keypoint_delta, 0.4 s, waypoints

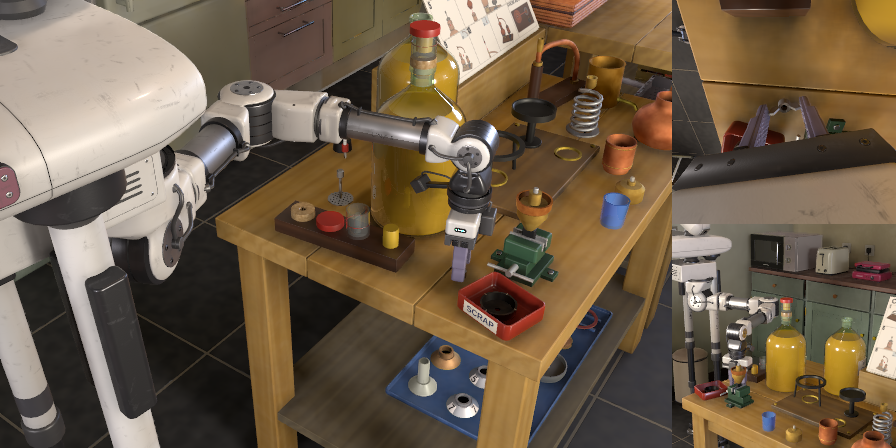R 201 779 1023, -1 100 0, 32 0 95, 43. Base. Camera 802, -1 56 83, 100 1 0

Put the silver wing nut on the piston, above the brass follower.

R501465500502500504499500495 B500500500
